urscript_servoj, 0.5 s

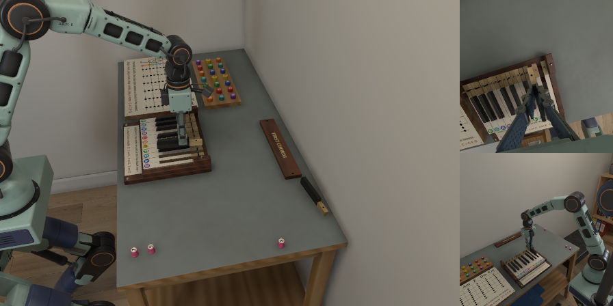R joints -17 26 -1 97 1 59 17, 501 138 104, -4 0 -100, -3 -100 0, 10. Torso joints 222. Base. Camera 458 -790 839, 15 74 -66, 98 -21 -1
servoj([-0.2886, 0.4533, -0.0106, 1.6911, 0.0140, 1.0326, 0.3006])
rq_move(236)
set_torso([0.222])
set_base([0.000, 0.000, 0.0000])

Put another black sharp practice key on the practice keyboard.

servoj([-0.2858, 0.4684, -0.0033, 1.6985, 0.0137, 1.0078, 0.2769])
rq_move(255)
